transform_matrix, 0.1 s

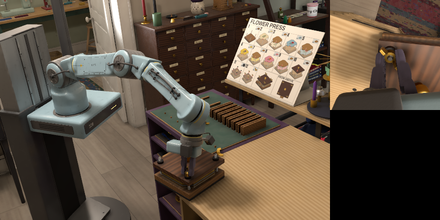R 725 -285 97, -3 -26 -96, -99 11 0, 15. Base. Camera 1143 -1206 788, -42 80 -42, 90 42 -10
matrix: -0.104 -0.994 -0.029 0.725 -0.958 0.108 -0.265 -0.285 0.267 0.001 -0.964 0.097; gripper: 0.015
base: 0.000 0.000 0.000

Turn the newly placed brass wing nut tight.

matrix: -0.289 -0.954 -0.080 0.727 -0.919 0.300 -0.255 -0.288 0.267 -0.001 -0.964 0.097; gripper: 0.001
